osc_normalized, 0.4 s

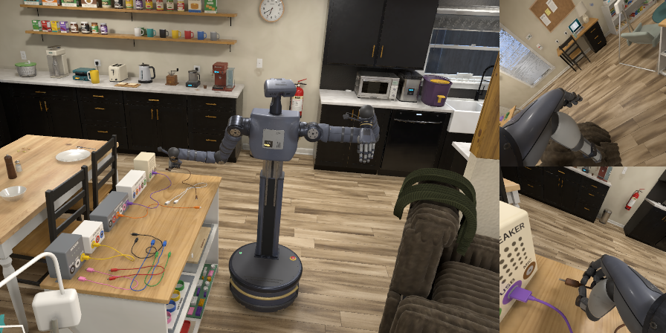R -93 -701 49, -2 -30 -95, -99 11 -1, 0, tips 17 38 107, 19 54 108, 7 45 65, -10 42 58, -21 41 52. L 410 452 472, 0 0 -100, -100 0 0, 96, tips 15 12 123, 21 -106 124, 4 -106 125, -13 -107 122, -28 -104 102. Base. Camera 2225 88 1198, -90 -9 -42, -12 99 4

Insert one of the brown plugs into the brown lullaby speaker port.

[-0.011, -0.116, -0.085, -0.006, 0.007, -0.035, 1.00, -0.006, -0.011, 0.007, -0.004, 0.005, 0.006, 0.000, -0.006, 0.008, 0.001, -0.009, 0.011, 0.002, -0.007, 0.009, 0.000, 0.000, 0.000, 0.000, 0.000, 0.000, -1.00, 0.000, 0.000, 0.000, 0.000, 0.000, 0.000, 0.000, 0.000, 0.000, 0.000, 0.000, 0.000, 0.000, 0.000, 0.000, 0.000, 0.000, 0.000]
